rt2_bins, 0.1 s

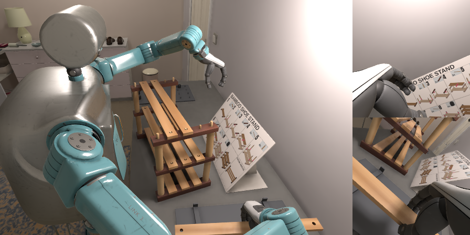R 500 -325 110, 0 0 -100, 24 97 0, 31, tips 15 24 124, 21 70 125, 4 71 125. L 563 124 403, 2 -16 -99, -99 -15 0, 46, tips 15 -16 125, 21 -77 126, 4 -78 125. Base. Camera 174 -598 767, 24 80 -55, 96 -28 0

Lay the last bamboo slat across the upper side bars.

0 129 132 146 128 128 123 211 128 128 128 128 128 128 128 128 128 127 128 130 128 128 128 132 128 128 128 128 128 128 128 128 128 128 128 128
